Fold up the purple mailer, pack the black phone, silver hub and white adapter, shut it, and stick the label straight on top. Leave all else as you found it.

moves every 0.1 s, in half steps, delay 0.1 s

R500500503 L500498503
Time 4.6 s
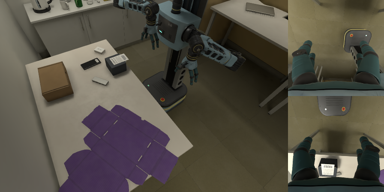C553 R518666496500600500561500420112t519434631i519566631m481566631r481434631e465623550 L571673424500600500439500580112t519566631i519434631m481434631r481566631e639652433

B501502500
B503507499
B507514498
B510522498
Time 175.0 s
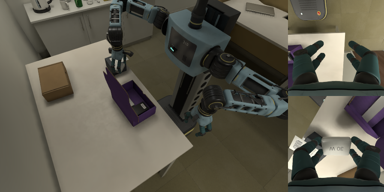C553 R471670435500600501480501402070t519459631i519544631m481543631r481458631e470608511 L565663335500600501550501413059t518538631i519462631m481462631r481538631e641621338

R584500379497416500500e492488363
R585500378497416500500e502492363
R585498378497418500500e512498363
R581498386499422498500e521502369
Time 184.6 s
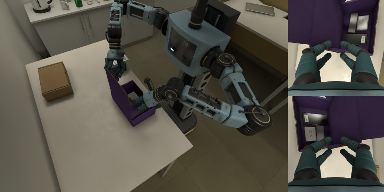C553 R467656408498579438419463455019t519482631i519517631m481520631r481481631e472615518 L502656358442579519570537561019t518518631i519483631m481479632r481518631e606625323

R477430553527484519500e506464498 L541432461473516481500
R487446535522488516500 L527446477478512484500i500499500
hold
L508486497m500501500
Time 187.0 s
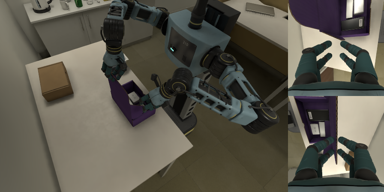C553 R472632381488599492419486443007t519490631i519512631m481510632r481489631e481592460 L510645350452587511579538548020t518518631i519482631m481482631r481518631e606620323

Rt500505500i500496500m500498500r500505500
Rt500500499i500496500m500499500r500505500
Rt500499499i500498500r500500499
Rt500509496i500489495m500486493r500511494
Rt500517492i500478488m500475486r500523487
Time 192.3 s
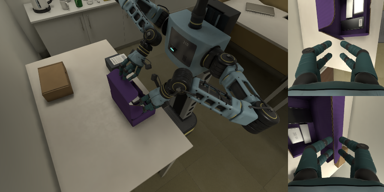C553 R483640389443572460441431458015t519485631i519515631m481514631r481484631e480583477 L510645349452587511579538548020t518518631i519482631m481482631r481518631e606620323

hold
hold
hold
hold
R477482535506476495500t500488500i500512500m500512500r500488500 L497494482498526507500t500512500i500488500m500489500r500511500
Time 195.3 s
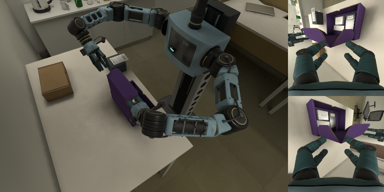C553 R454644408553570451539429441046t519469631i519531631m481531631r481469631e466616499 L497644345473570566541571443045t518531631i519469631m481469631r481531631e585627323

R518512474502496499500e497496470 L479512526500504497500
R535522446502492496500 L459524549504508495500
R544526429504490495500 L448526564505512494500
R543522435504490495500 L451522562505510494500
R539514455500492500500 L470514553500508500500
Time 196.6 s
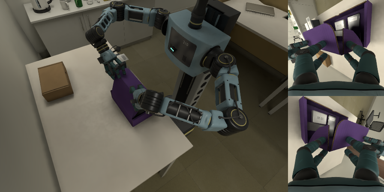C553 R475652402547575454561435456047t519468631i519531631m481531631r481469631e467617502 L499652366473575560520565427047t518532631i519469631m481469631r481531631e587629323

R549552548493472540500 L563552530464528519500
R533538537495480529500 L548540517472520513500t500499500
R517522522
Lr500502500
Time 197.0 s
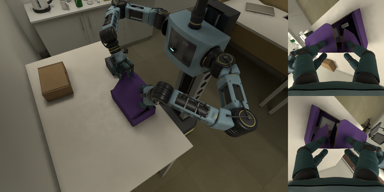C553 R483660409536582456580449469047t519468631i519531631m481531631r481470631e468617509 L508660372472583549500551414047t518532631i519468631m481467631r481530631e595630323

Lt500499500m500502500
L503500500500500500500
Lm500503500r500502500
Rr500499500 L501500502r500502500
Lm500504500r500502500
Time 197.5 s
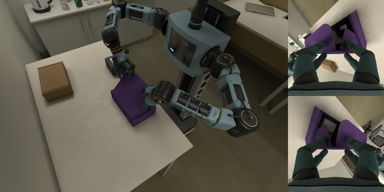C553 R483661410535583457582450471046t519469631i519531631m481531631r481469631e468618510 L510662372472583548498549413046t519531631i519469631m481467631r481531631e597630323

hold
Lr500502500
R503500500501500502500 Lm500504500
hold
Lm500505499
hold
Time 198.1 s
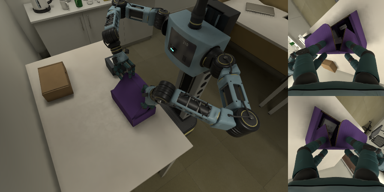C553 R484661410535583457582451471046t519469631i519531631m481531631r481469631e468617510 L510662372472583548498549413046t519531631i519469631m481468631r481532631e597630323

hold
R504504502497500502500 L494472479500504483500m500505499r500500501
R506508505495500506500 L485448461499504468500r500499500
R509512508493500510500 L460454460496486465500m500503500
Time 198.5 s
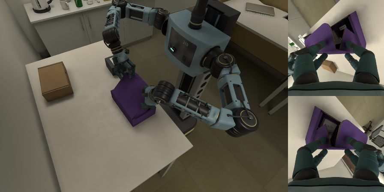C553 R484662410533584456583452471046t519469631i519531631m481531631r481469631e469618511 L509659369479585548500549413046t519531631i519469631m481471630r481532631e592629323

R510514510493500510500 L434482472493464470500m500498501
R510514510491500512500 L408516492490444477500
R512514509493500510500m500499500 L391536505490438480500e405490524
R510514510493498510500 L379548516491446484500
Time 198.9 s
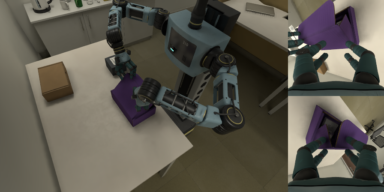C553 R485664411528583452586456473047t519469631i519531631m481532631r481469631e470618514 L497659366482590541528544415046t519531631i519469631m481470631r481531631e578627325

R510514510493498510500m500498500 L374552525490458487500m500499500
L371556535493470490500
L373560544494478492500
L383570551494482492500
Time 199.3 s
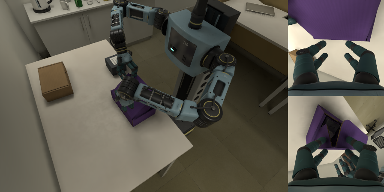C553 R486666412525583450588459476047t519469631i519531631m481532631r481469631e470619516 L479666369482592534546539420046t519531631i519469631m481469631r481531631e565627331

L397580556494482492500
L424598552
R500502500m500497500 L452610546
R491506492 L483596538498496501500t500501500e480536530
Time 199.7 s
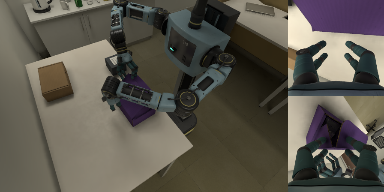C553 R486666412525583450588459476047t519469631i519531631m481532631r481469631e470619516 L463680377484594531554534423046t519531631i519469631m481469631r481531631e548630344

R480512483 L503570528
R474520479m500496500 L510538517
R478526481500502503500 L508518507
R489534488491502512500i500498500m500501500r500498500
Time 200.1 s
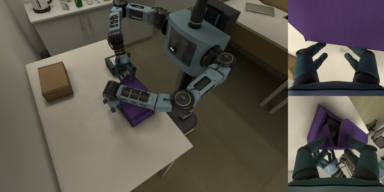C553 R483667410525583450588459476049t519469631i519534631m481530631r481470631e470619514 L462690381483594530554534423046t518531631i519469631m481469631r481531631e546635347

R499542496484502522500i500496500
R507548502479502531500i500494500r500495501
R515546506477502535500 L504502502
R528532514487498530500i500492500r500493502
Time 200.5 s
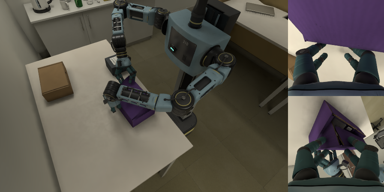C553 R482673410515581443593468479051t519469631i519536631m481531631r481472630e470621516 L462691382483594530555534424046t518531631i519469631m481469631r481531631e546636347

R539514518503496520500i500491500
R535506516527492512500i500491500r500494501
R527506512548490507500i500492500e474464427
R515508506561490504500
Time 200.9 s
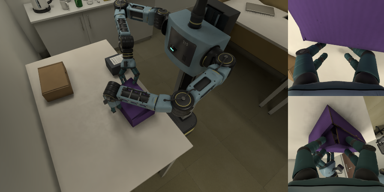C553 R487676413506584446596481481045t519469631i519530631m481531631r481465632e471622518 L462691382483594530555534424046t518531631i519469631m481469631r481531631e546636347

R511510502568488504500i500501500r500502500
R507512500571490504500i500504500r500503500
R508514497570490507500r500503500
R509520496568494511500i500503500r500504500
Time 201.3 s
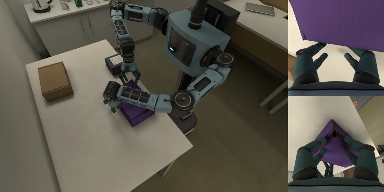C553 R488679414507598480598489482044t519469631i519529631m481531631r481465632e467615501 L462691382483594530555534423046t518531631i519469631m481469631r481531631e546636347

R509522496561496514500r500504500
R508518497544498512500r500504500
R506512498r500504500
hold
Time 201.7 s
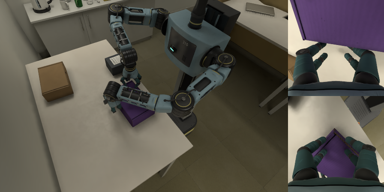C553 R489682414501599511598501483046t519469631i519531631m481531631r481468632e467613481 L462691381483594530554534423046t518531631i519469631m481469631r481531631e546636347

Rr500503499
hold
hold
R500476503r500499500 L502456489
R498450504t500506500i500494500m500494500r500506500e503474508 L502414479
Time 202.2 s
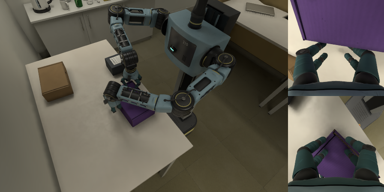C553 R489682414500599513598502483046t519469631i519531631m481531631r481470631e468613478 L462691382483594530554534423046t518531631i519469631m481469631r481531631e546636347

R499434506t500503500i500497500m500497500r500503500 L513384465
R496436505501498504500t500509498i500486497m500486497r500514497 L526384455499494498500t500495500i500505500m500505500r500495500
R489456498499488518500t500506500i500494500m500495500r500504500 L535410451496462495500
R479474488499474536500i500495500m500496500r500504500 L539440448494426492500t500495500i500505500m500506500r500495500e545464456
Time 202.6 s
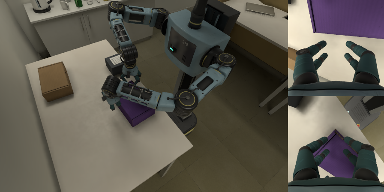C553 R489674414500599513599503483036t519474631i519526631m481526631r481475630e468608480 L464676377483594530555534424044t518530631i519470631m481470631r481531631e548630343

R463488478497464550500t500504501i500498501m500498501r500502502 L539466448494396489500t500495500i500505500m500505500r500495500e544468459
R453494471497460555500t500506498i500491498m500491498r500508498 L539478448493384488500t500496499i500506499m500507499r500494499e539468465
R447496467493460558500t500514495i500478492m500479493r500521493 L536484448493378488500t500489497i500517495m500517495r500483495
R449498469491460557500t500503499i500496499m500496499r500504499 L534486449493376488500t500497499i500505499m500505499r500495499
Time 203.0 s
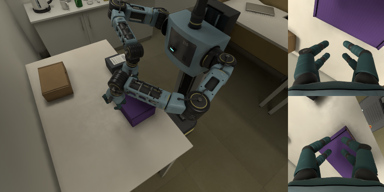C553 R482671411472596509596528501018t519482630i519516630m481517630r481483630e471603475 L470668367476596515589528464030t518523631i519477631m481478631r481523631e557623335

R450500470488460557500t500496502i500507502m500506502r500494502 L534486449496376488500t500502501i500497501m500496501r500503501
R449500473484458555500i500512504r500489504 L534484449500376487500
R449500473481458554500e506484501 L533482447505376486500e504480499
R449498473478458554500 L533482447506376485500
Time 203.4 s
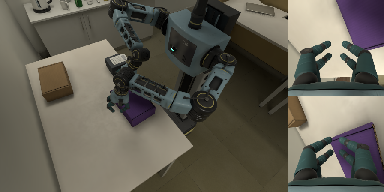C553 R472670405444582494581556518020t519482631i519517630m481518630r481483630e472600474 L475666358479598497594521528028t518523631i519479631m481479631r481522631e559620334

R451500475475458554500 L533482447506376485500
R451500475471458552500 L533484447505376486500
R451500475470458550500 L533484447507376490500
R453500478471460547500 L535484446510376493500e511492494
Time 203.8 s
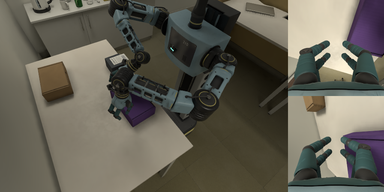C553 R465670401428564473559577525022t519481631i519519631m481519631r481481631e472599475 L480664350490599492562513577030t518523631i519477631m481477631r481523631e559618334

R468502484478470534500 L535484446512376496500e516492491
L536482445513376498500e519494488
L535482443514376499500e525496486
L535484446513382500500
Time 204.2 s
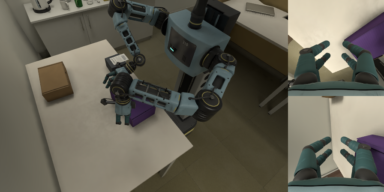C553 R458670397423543452536590522022t519481631i519519631m481519631r481481631e470601478 L486661340499600495490505599030t518523631i519477631m481477631r481523631e563617332

L524488462509414498500
R501498502 L514492479504452499500
L506496495
hold
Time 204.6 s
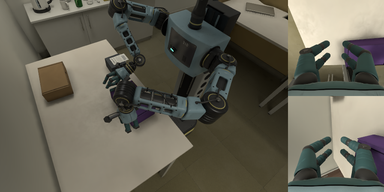C553 R458670397423542452536591522022t519481631i519519631m481519631r481481631e470602478 L490659334500600500449500586030t518523631i519477631m481477631r481523631e565617331

hold
hold
B498499500
B493494500
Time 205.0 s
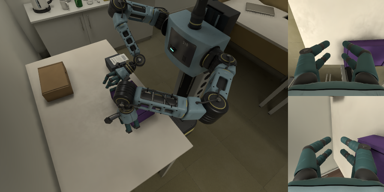C553 R458670397423542452536591522022t519481631i519519631m481519631r481481631e470602478 L490659334500600500447500585030t518523631i519477631m481477631r481523631e565617331

B484488500
B476482499
B468476499
B461470499
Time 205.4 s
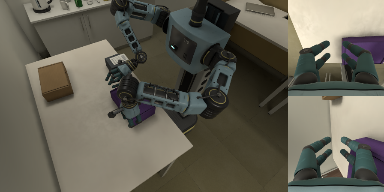C553 R461670406423542452536591522022t519481631i519519631m481519631r481481631e473602485 L493659343500600500447500585030t518523631i519477631m481477631r481523631e568617337

B455466499
B451463498
B447460498
B445458499
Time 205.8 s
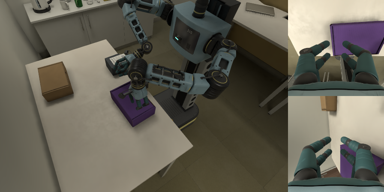C553 R471670432423542452536591522022t519481631i519519631m481519631r481481631e484602513 L502659369500600500447500585030t518523631i519477631m481477631r481523631e578617365

B444458499
B445458498
L500500500 B446460498
B449462499
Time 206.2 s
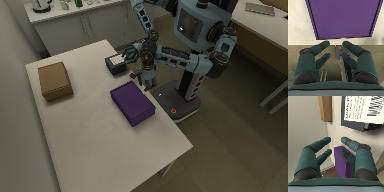C553 R481670461423542452536591522022t519481631i519519631m481519631r481481631e494602541 L512659397500600500448500585030t518523631i519477631m481477631r481523631e588617393

B454465499
B459469499
B466474499
B473479499
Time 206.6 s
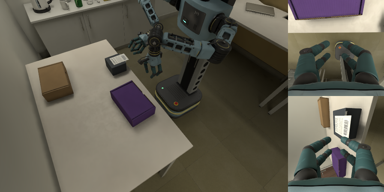C553 R489670480423542453536591521022t519481631i519519631m481519631r481481631e501602558 L519659417500600500448500585030t518523631i519477631m481477631r481523631e594617409

B481485499
B489492500
hold
hold
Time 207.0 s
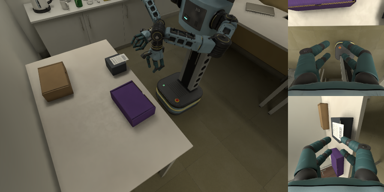C553 R492670488423542453536591521022t519481631i519519631m481519631r481481631e505602569 L522659425500600500448500585030t518523631i519477631m481477631r481523631e598617420

hold
hold
hold
hold
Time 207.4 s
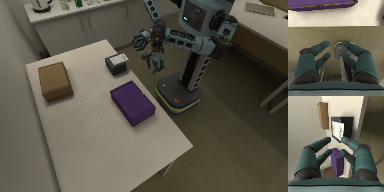C553 R492670487423542453536591522022t519481631i519519631m481519631r481481631e505602568 L522659424500600500448500585030t518523631i519477631m481477631r481523631e598617419

hold
hold
R473532491t500497500i500503500m500503500r500497500e490536497
R446564478e480576503
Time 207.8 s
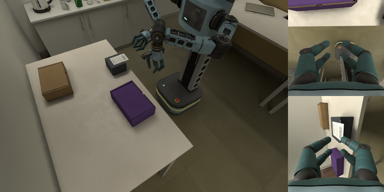C553 R492670488423542453536591522022t519481631i519519631m481519631r481481631e505602568 L522659424500600500448500585030t518523631i519477631m481477631r481523631e598617419

R427580470e478594501
R425572467501498502500e487580492
R436550468
R452530473
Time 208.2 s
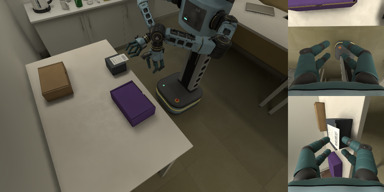C553 R479682482423542453536591522028t519478631i519522631m481522631r481478631e502615568 L522659424500600500448500585030t518523631i519477631m481477631r481523631e598617420

R471514482
R486506491
hold
Rt500505500i500495500m500496500r500505500
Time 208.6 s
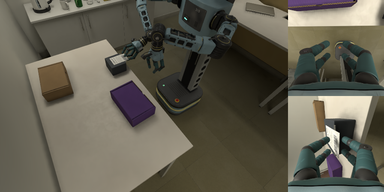C553 R476684479423542453536591522028t519478631i519522631m481522631r481478631e502617566 L522659424500600500448500585030t518523631i519477631m481477631r481523631e598617419

hold
Rt500505500i500495500m500496500r500505500
Rt500505500i500495500m500496500r500505500
Rt500505500i500495500m500496500r500505500
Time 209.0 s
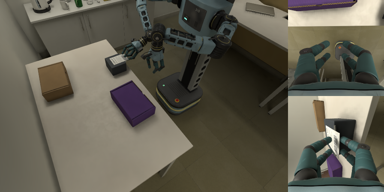C553 R476684479423542452536591522018t519483631i519517631m481518631r481483631e502617566 L522659424500600500448500585030t518523631i519477631m481477631r481523631e598617420

Rt500505500i500495500m500496500r500505500
Rt500505500i500495500m500496500r500505500
Rt500505500i500495500m500496500r500505500
Rt500505500i500495500m500496500r500505500
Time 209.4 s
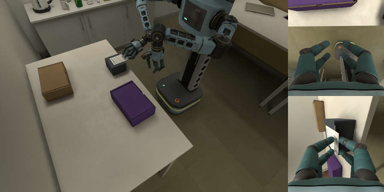C553 R475684479423542452536591522005t519490631i519511631m481513631r481489631e502617566 L522659424500600500448500585030t518523631i519477631m481477631r481523631e598617420

Rt500505500i500495500m500496500r500505500
Rt500504500i500495500m500496500r500505500
Rt500501500i500499500m500496501
Rt500500499i500500499m500496500r500501499
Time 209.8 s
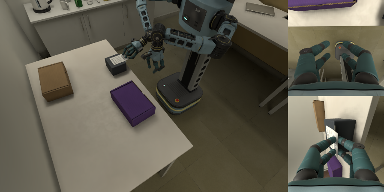C553 R476684479423542452536591522000t519494632i519508632m481509631r481494632e502617566 L522659424500600500448500585030t518523631i519477631m481477631r481523631e598617420

Rt500504498i500494498m500497499r500505498
Rt500510495i500484493m500489494r500514493
Rt500515493i500477488m500481489r500522488
Rt500517492i500475486m500478487r500524486
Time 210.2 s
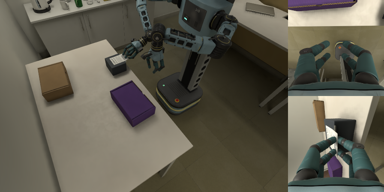C553 R475684479423542452535591522000t519495631i519507631m481507631r481495631e502617566 L522659424500600500448500585030t518523631i519477631m481477631r481523631e598617420

R506496505t500516492m500479488
R512490509
R517476512
R521458514t500515492
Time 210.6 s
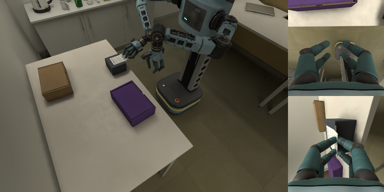C553 R475684479423542453535591522000t519496631i519507631m481507630r481496631e502617567 L522660424500600500448500585030t518523631i519477631m481477631r481523631e598617419

R525434516
R522420513
R526406515
R534392522
